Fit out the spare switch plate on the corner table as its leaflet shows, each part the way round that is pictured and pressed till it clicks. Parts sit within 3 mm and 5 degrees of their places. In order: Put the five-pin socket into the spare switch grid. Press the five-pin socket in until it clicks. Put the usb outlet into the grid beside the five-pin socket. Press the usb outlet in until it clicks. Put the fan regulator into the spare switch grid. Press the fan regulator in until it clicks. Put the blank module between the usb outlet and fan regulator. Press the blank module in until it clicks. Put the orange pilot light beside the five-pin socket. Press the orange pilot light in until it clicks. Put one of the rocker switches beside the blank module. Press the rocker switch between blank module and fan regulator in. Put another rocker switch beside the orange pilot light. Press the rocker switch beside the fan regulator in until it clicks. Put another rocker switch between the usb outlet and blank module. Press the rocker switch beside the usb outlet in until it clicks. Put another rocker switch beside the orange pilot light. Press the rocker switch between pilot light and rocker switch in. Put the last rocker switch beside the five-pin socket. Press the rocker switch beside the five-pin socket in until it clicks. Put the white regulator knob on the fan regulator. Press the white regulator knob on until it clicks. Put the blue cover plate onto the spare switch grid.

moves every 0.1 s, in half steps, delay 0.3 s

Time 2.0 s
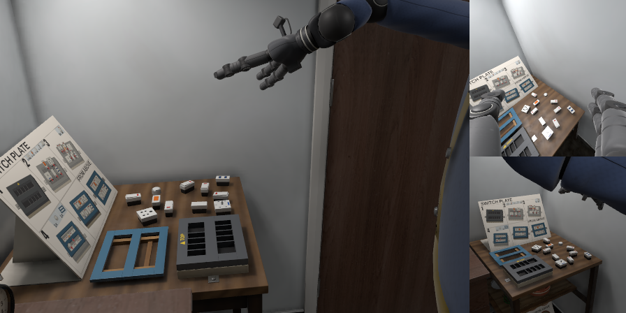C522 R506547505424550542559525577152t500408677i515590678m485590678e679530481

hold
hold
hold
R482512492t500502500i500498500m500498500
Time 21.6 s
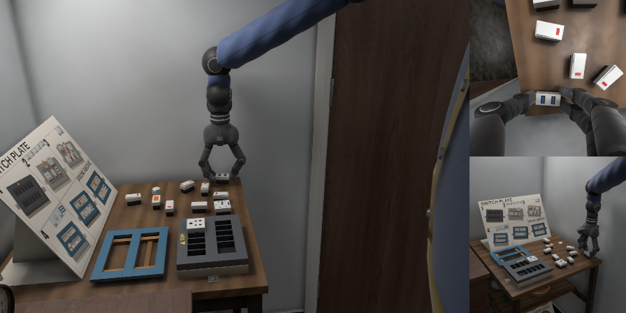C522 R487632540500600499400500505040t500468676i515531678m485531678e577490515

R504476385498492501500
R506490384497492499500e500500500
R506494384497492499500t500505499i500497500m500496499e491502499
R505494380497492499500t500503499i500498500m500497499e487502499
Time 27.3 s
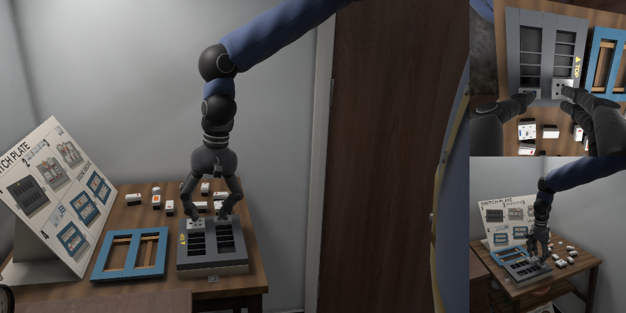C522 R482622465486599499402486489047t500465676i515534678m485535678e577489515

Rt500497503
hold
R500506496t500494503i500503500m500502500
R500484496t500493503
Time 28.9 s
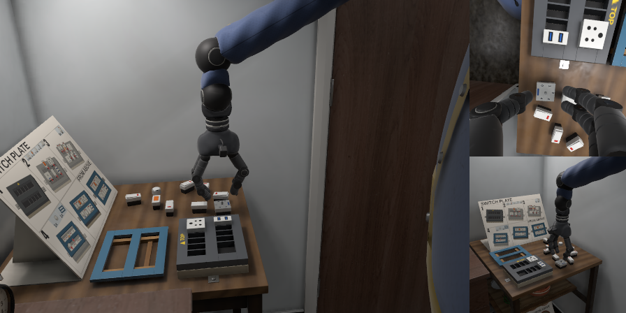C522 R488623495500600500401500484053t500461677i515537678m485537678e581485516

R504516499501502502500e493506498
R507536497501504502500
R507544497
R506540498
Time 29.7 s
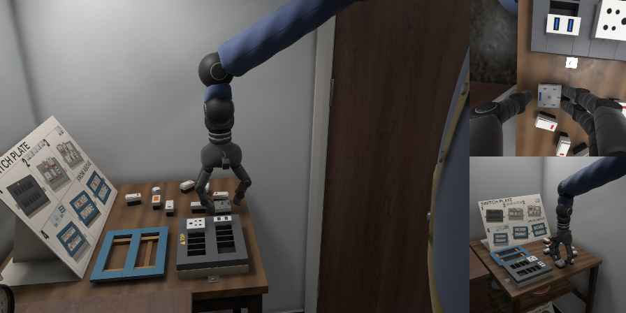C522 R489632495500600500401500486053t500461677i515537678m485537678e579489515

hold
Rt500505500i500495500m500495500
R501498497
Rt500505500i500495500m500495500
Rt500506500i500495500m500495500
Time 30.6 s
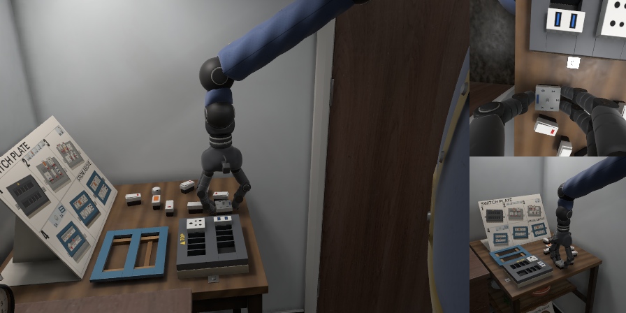C522 R489634495500600500401500486043t500466677i515532678m485532678e579490515

R501472497t500513496i500491497m500491497
R501448491
R501434465500502500500i500490498m500490498e508470503
R505434431m500490498
R505446408
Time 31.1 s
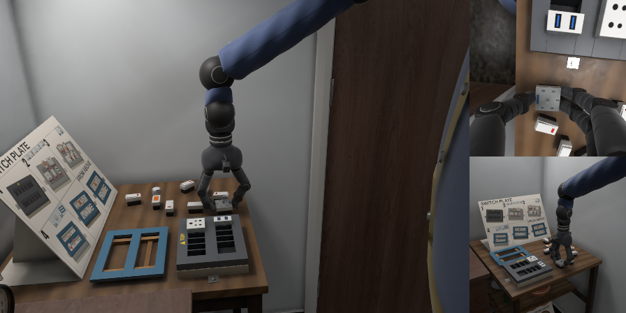C522 R489634495500600500401500485040t500468677i515531678m485531678e580489515

R507462396499502498500
R507476390
R508488389499502498500e462502496
R508496389e455504494
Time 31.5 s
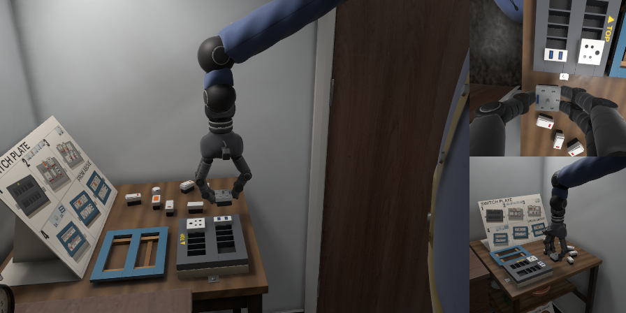C522 R490620483499600500401499486039t500468676i515530678m485530678e581484516

R508502389498502501500e448512488
R508508398
R507508407498502501500
R505506429
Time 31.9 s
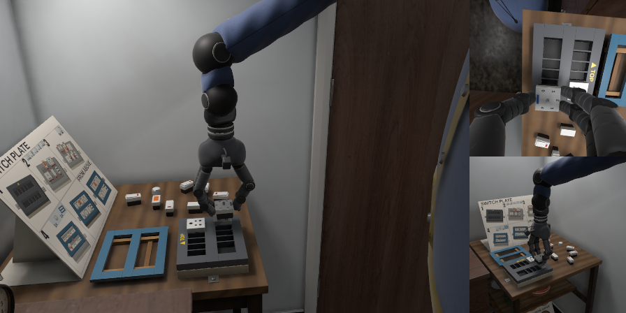C522 R492617461499600500401500488039t500468676i515530678m485530678e572485514

R505504451
R502500478
R503498490
hold
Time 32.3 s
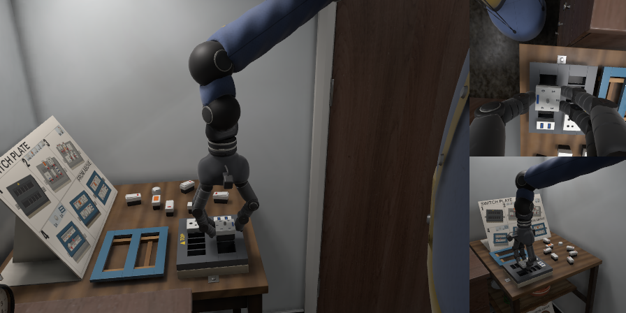C522 R493619444499600500401499489039t500468676i515530678m485530678e562489512

R501498497
hold
hold
R501498497
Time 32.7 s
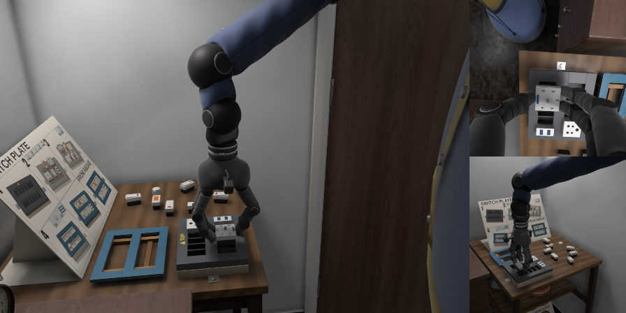C522 R493620440499600500401499489039t500468676i515530678m485530678e560489511

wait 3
R503502497
R504508499499502498500
R502514499
R501518497
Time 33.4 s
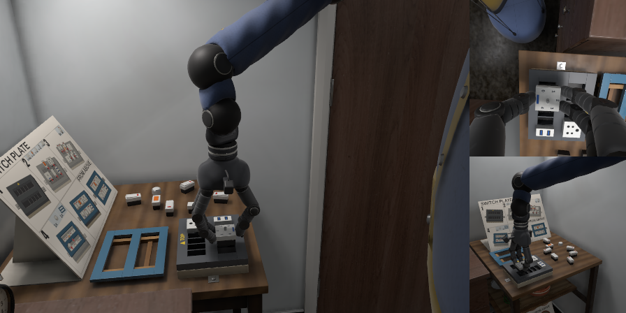C522 R493620440499600499401499489039t500468676i515530678m485530678e560490511

R501518497
R501516497
R499512498
R501512497e497504497
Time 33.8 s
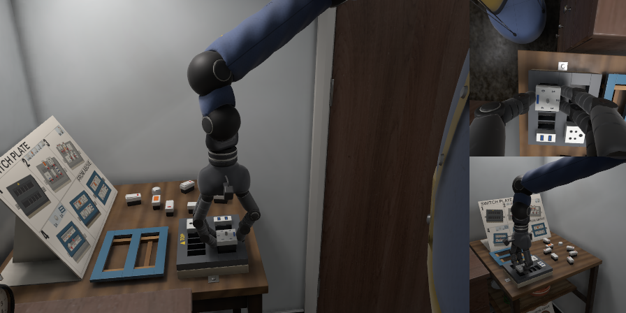C522 R494624440500600499401500490039t500468676i515530678m485530678e560492511

R503508497
hold
hold
Rt500506499i500495499m500495499
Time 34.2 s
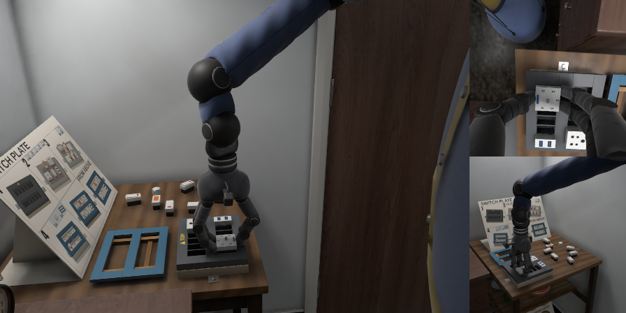C522 R493626440500600499401500490039t500469676i515530678m485530678e559493511

Rt500499500i500499500m500499500
Rt500498500i500501500m500501500
Rt500497500i500503500m500503500
Rt500497500i500504500m500503500
Ri500503500m500503500
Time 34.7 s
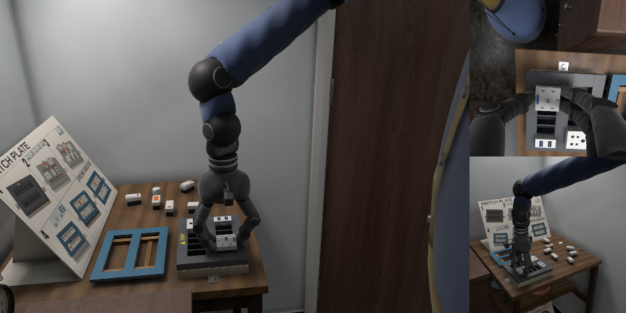C522 R493626440500600499400500490040t500468677i515531678m485531678e559493511

Ri500503500
Rm500503500
R501496497t500497501i500503501m500503501
R501490497
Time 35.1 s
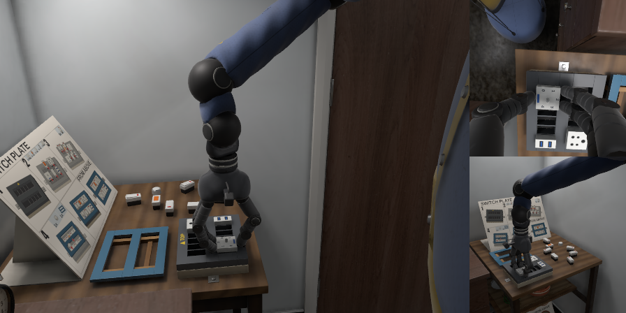C522 R493627440500600499401500490044t500466676i515533678m485533678e559493511

R501480497
R504468499502500499500t500501500i500500499m500499500
R510466498502500493500t500501500i500499500m500499500
R523472499503500486500
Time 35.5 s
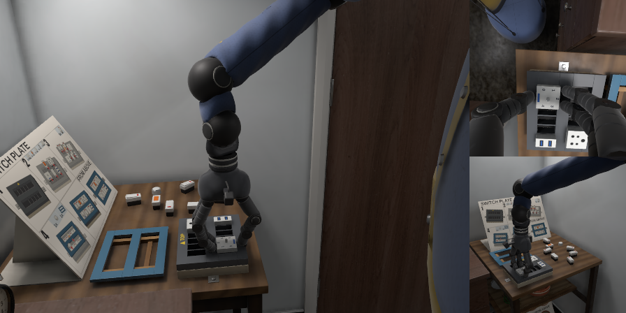C522 R493626440500600499400500490049t500463677i515535678m485535678e559493511

R532484500503500480500
R535492501505500479500
R526500501504500483500
R513506499503500490500
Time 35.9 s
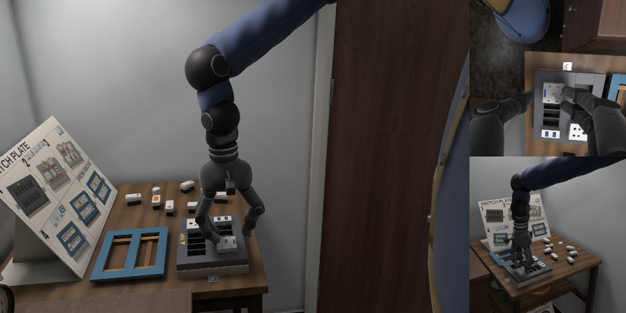C522 R496620440504600500401504490048t500464677i515535678m485535678e558490511

R504510499
R501512497
R501514497
R503518497e497506499
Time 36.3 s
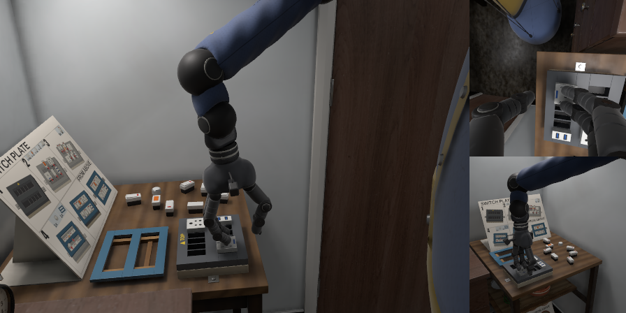C522 R501621441516599502402516490048t500464677i515534678m485535678e554489509

R504522499
R506526498i500503501m500503501
R507526497i500505502
R510524498m500506503
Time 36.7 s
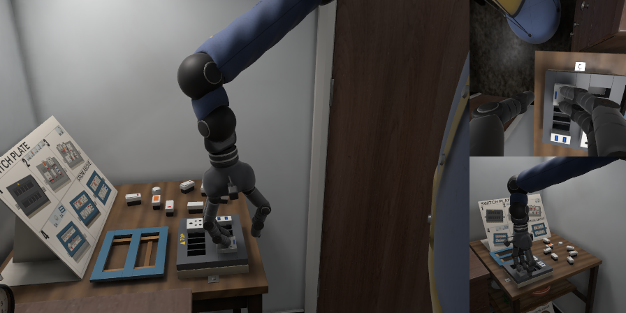C522 R501623441515599502402515490046t500464677i515532677m485532677e553490509

Ri500508504m500508504
Ri500509504
Ri500510504m500510504
R510510498t500497499i500514504m500513504
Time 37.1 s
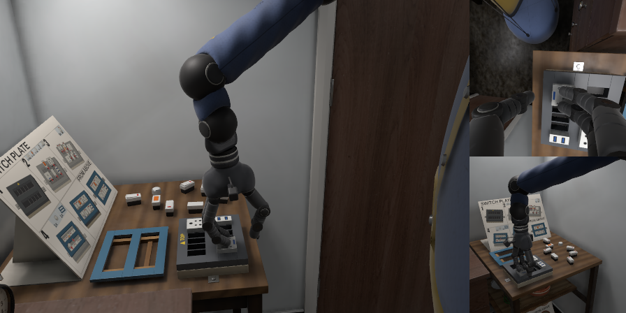C522 R500623440513599502401513490043t500464677i515530675m485530676e554490509

R510488498t500497500i500515505m500515505
R498466511t500498500i500515504m500514504
R480446536501500497500i500511502m500511502
R466448561501502502500i500497499m500497499e533460513
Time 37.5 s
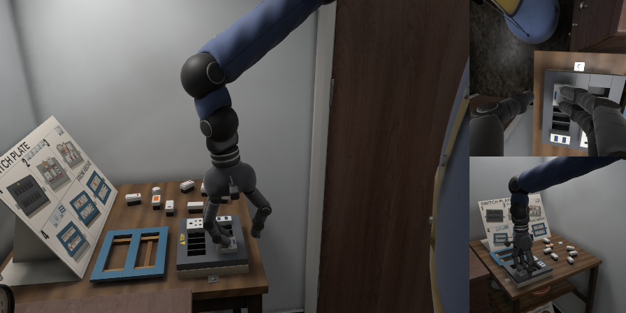C522 R501623441513599502401513490048t500463677i515533677m485533677e554490509

R460472578500504504500i500493498m500493498e537474511
R455496588500504506500i500492498m500492498e536492510
R452508592501504508500e531502507
R451514590501504508500e526502507
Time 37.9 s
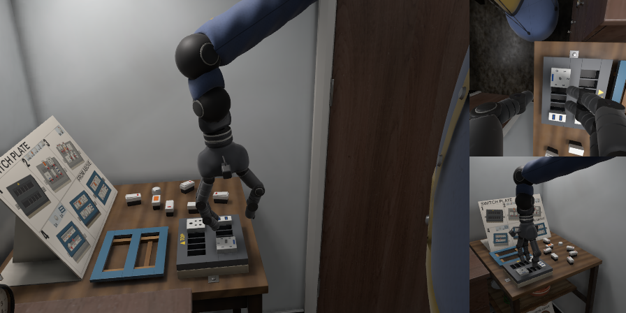C522 R496614450513599501401513491059t500462677i515543680m485543680e558485511

R453518589501504508500e517506504
R453516589501504508500e514508503
R451516590501506508500e511512502
R454516585502504510500e504510500
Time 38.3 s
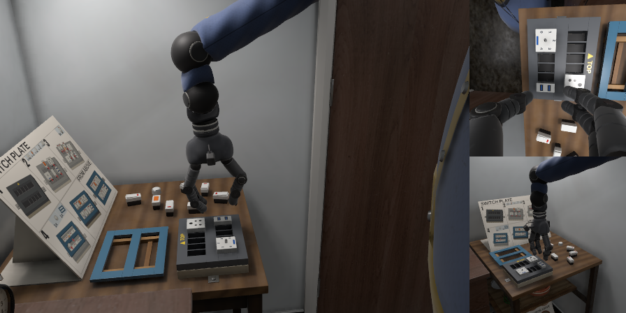C522 R486617469509600500401509494053t500462677i515537678m485537678e564483513

R461520577501504508500e504510500
R467512564501502508500
R475506546502502506500
R484504525
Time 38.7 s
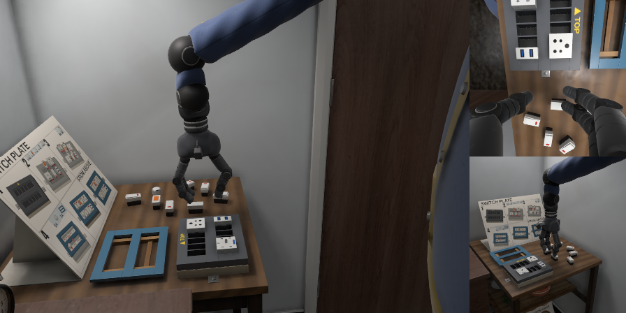C522 R476621488504600500400504497053t500462677i515537678m485537678e565484513

R494500507
R499498498501500502500
hold
hold
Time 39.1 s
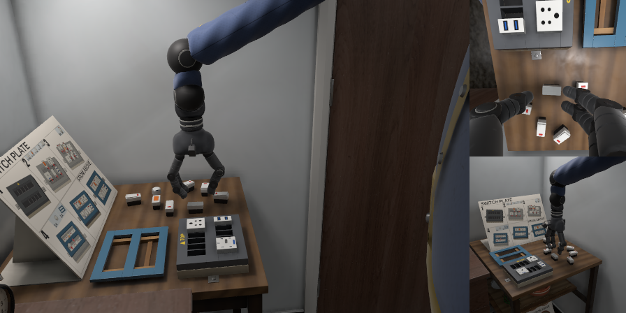C522 R471623497501600500400501499053t500462677i515537678m485537678e564486513

R494510496501500502500
R490524495501498502500
R490532495
R494534496
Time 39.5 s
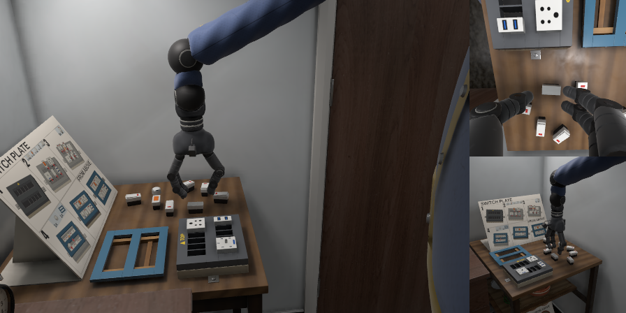C522 R471623497500600500400500499053t500462677i515537678m485537678e565486513

R499530498501500502500
R501524497e492512497
R501516497
R499508498
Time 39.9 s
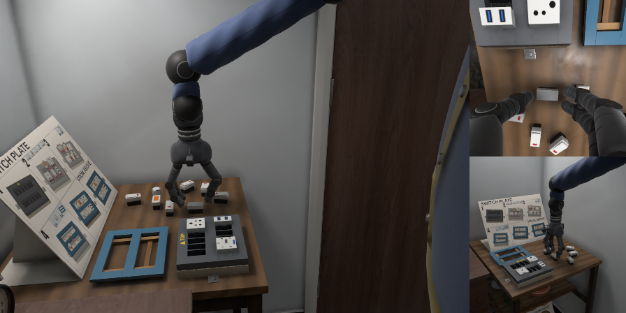C522 R469630497500600500400500498053t500462677i515537678m485537678e562489512

R501502497
hold
hold
hold
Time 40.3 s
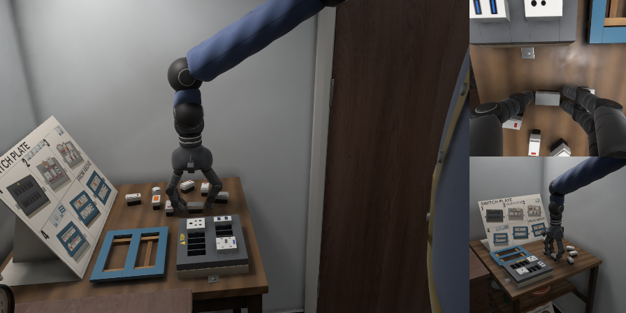C522 R469634497499600500400499498053t500462677i515537678m485537678e561491511

hold
Rt500504500i500495500m500495500
R499498498t500505500m500494500
Rt500505500i500495500m500494500
Ri500498499m500498499
Rt500505499i500496499m500496499
Rt500507498i500494499m500494498
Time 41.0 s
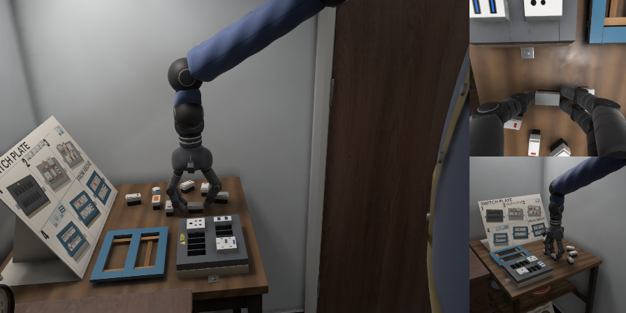C522 R469634497499600500400499498045t500465677i515533678m485533678e561491511

Rm500494499
R501492497t500506499m500494499
R503470497m500494499
R505446490
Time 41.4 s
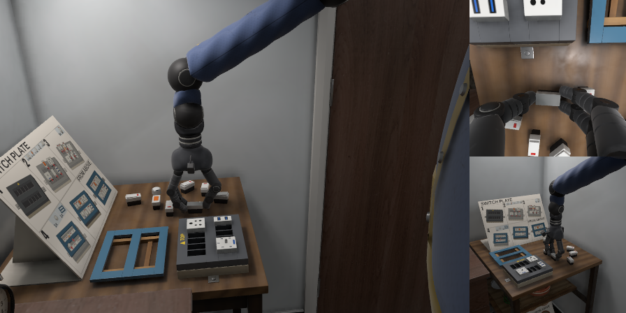C522 R469634497499600500400499498040t500468676i515530678m485531678e561491511

R519434460500498500500
R537436430499496498500i500497499m500496499e527470509
R547450411499494498500t500504499i500498500
R551464401499494498500t500503499m500497500
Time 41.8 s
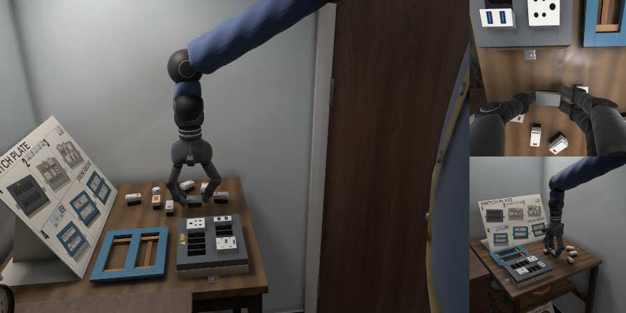C522 R469629496499600500400499497039t500468677i515530678m485531678e563489512

R554480395499494498500
R554492397i500498499e507504502
R552502402497496499500t500502499m500497499e499508498
R545508416497494499500i500499499e497510499
